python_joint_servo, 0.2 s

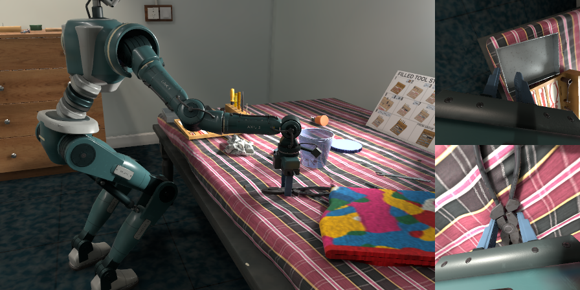R joints 10 52 27 48 38 -89 -11, 295 -708 12, 0 0 -100, -59 -81 0, 38. L joints 56 69 -59 118 65 -81 85, 459 314 181, 34 0 -94, 60 -77 22, 28. Torso joints 202. Base. Camera -592 -1440 575, 60 73 -34, 77 -64 0
right.servo_j([0.183, 0.915, 0.463, 0.842, 0.661, -1.555, -0.189])
right.gripper.move(0.038)
left.servo_j([0.984, 1.197, -1.024, 2.052, 1.134, -1.413, 1.491])
left.gripper.move(0.028)
torso.move(0.202)
base.move(0.000, 0.000, 0.000)

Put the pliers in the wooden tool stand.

right.servo_j([0.165, 0.931, 0.480, 0.894, 0.674, -1.602, -0.179])
right.gripper.move(0.028)
left.servo_j([0.982, 1.200, -1.024, 2.053, 1.135, -1.410, 1.490])
